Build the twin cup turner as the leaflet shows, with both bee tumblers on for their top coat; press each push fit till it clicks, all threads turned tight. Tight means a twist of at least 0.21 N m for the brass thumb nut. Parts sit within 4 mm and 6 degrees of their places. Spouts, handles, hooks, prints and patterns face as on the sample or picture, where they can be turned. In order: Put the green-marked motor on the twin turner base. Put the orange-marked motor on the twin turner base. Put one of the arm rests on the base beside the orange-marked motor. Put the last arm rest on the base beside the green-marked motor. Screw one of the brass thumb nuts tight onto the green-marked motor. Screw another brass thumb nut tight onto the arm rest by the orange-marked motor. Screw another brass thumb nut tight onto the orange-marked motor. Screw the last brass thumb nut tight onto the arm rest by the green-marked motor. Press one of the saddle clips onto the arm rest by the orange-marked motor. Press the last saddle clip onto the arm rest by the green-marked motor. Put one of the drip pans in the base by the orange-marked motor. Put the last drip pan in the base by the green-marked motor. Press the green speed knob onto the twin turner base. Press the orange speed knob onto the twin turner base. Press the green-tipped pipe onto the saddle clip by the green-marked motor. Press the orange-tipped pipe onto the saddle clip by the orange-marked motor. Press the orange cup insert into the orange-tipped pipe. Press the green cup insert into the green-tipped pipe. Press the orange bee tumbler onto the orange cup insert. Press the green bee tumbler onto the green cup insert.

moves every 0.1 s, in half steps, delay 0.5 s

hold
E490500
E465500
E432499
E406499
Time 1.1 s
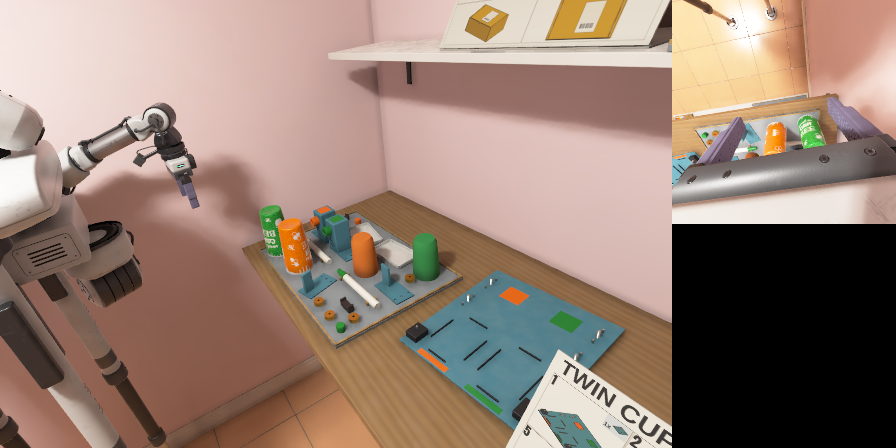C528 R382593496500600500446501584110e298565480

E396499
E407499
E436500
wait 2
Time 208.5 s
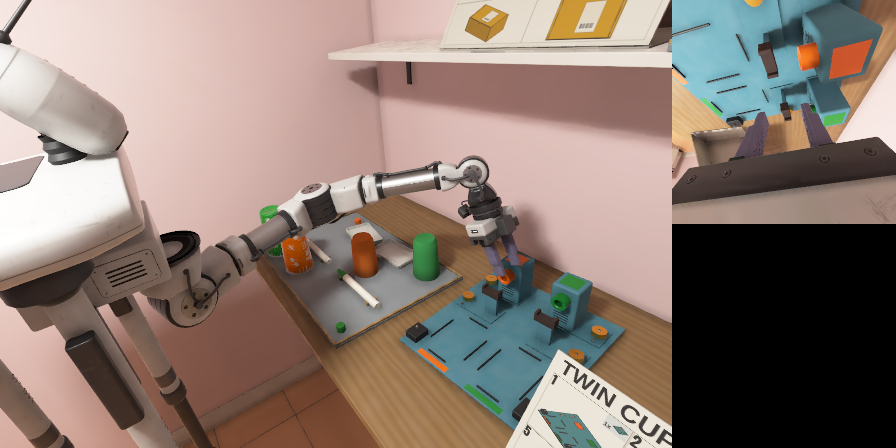C528 R575632428524591467581499558052e473593462

R428514605515500513500e451488528
R430522606516500515500e455492524
R431528605518502513500e455500524
R431536602516502512500e455506524
R435548597512500508500e456516525
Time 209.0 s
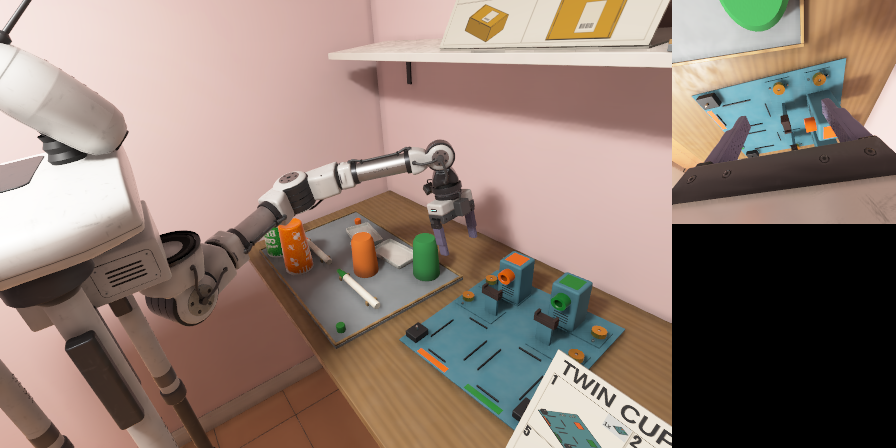C528 R557632457513597482582499558096e459588473

R441556590506500505500e456522522
R452562572503500503500e464526519
R463566553e468530515
R481556531
R491544513
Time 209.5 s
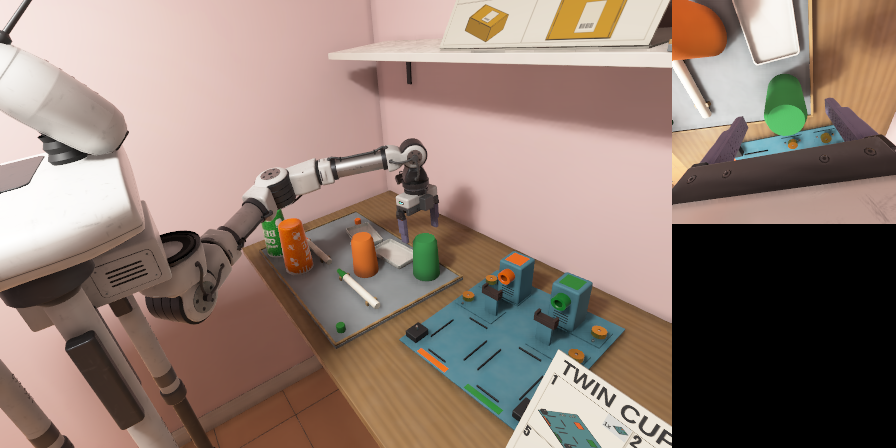C528 R538638485502600496582500557104e446587480

R499524504
R500510500
hold
hold
R500516497
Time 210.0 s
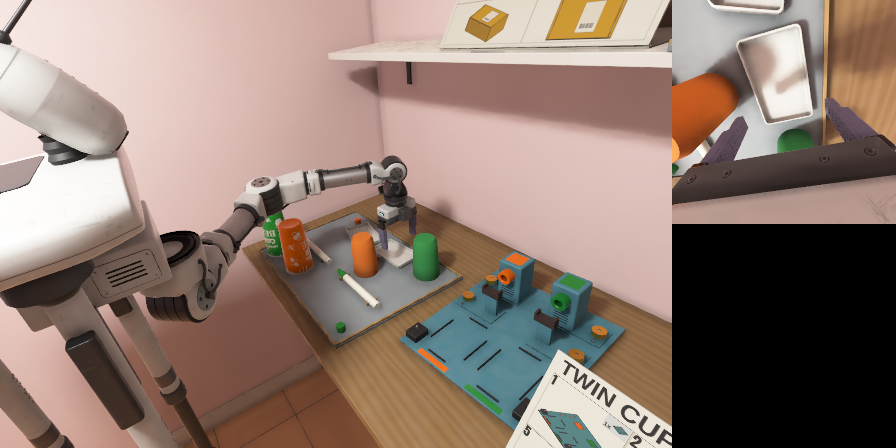C528 R526654503500600499582500557104e437594485

R500532497
R500538497
R501536499
R501530499
R500520500e503504500
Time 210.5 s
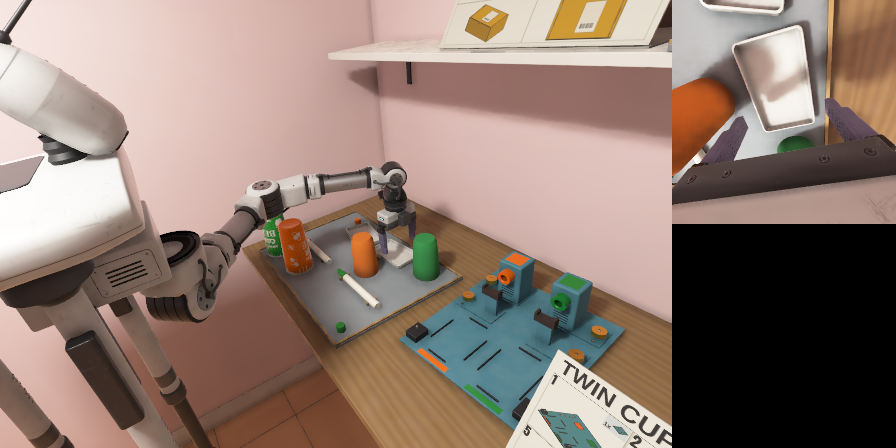C528 R526657503500600500582500557104e437596485

R500510500
hold
hold
R500500500500500500497
R500500500500500500496
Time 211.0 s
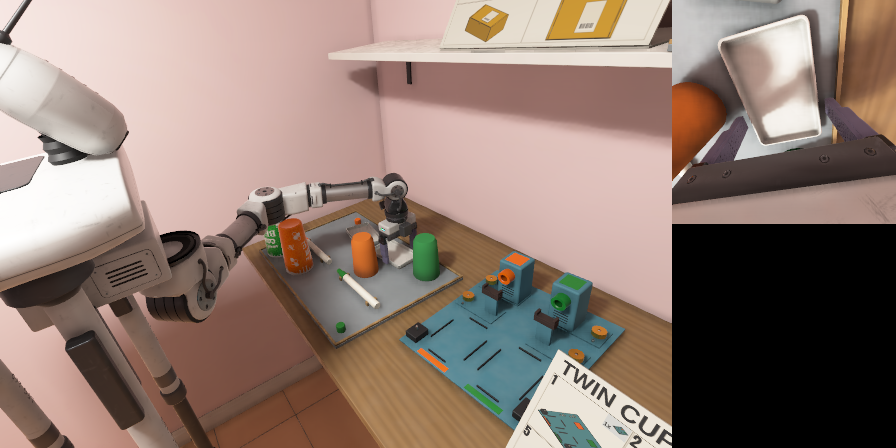C528 R526667502500600500582500557104e437601485

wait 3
R500500500500500500497
hold
R500500500500500500497
hold
R500500500500500500497
